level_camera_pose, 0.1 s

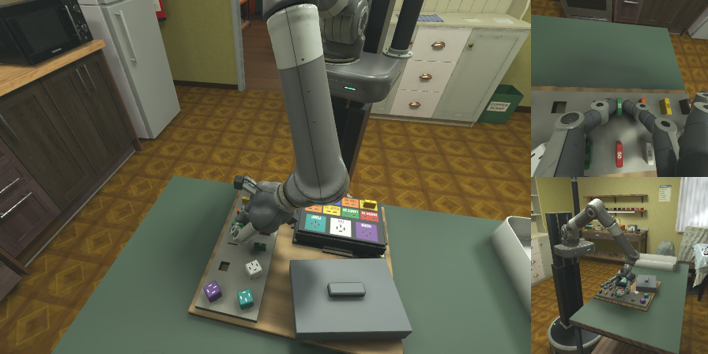R -72 525 404, -60 76 24, 27 -8 96, 10, tips 0 -18 176, 30 122 159, 0 15 178, -30 122 159. Base. Camera 580, -1 68 74, 100 1 0
R482631351440576524527492596010t500500500i500500500m500500500r500500500 B500500500

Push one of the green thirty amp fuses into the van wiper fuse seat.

R482631351440576524528492596002t500505500i500503497m500495500r500503497
